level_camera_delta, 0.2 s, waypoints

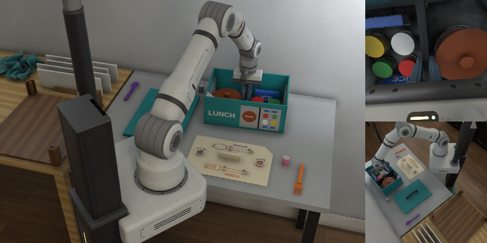R 244 1092 1556, 1 100 1, -98 0 22, 11. Base. Camera 1177, -1 62 79, 100 1 0

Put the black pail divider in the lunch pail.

R500500500500501500504 B500500500
